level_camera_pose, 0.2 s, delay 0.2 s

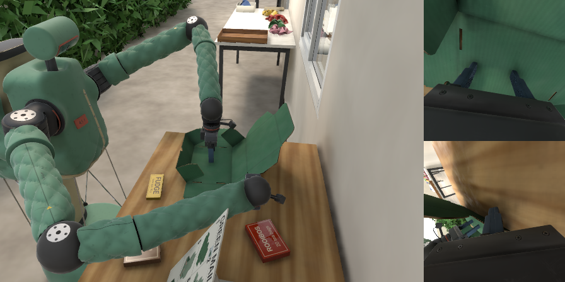R 133 725 820, 5 67 74, -4 74 -67, 0. L -1 738 1073, 0 100 0, -6 0 -100, 73. Base. Camera 753, 0 53 85, 100 0 0
R533681455505567574496574433000 L500684518500600500494500400073 B500500500

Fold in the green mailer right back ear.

R522673458516573567495568427000 L499686518500600500494500400074
